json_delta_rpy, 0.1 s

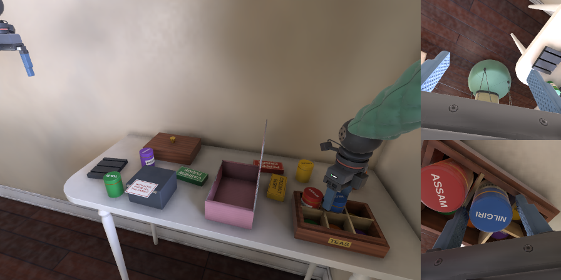R 426 -887 69, 0 -1 -100, 48 -88 1, 68. L 750 157 351, 0 0 -100, 0 -100 0, 110. Base. Camera -23 -516 505, 88 -2 -47, -1 -100 1

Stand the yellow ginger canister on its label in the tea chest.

{"right": {"position": {"x": 0.1, "y": 0.0, "z": 9.0}}}
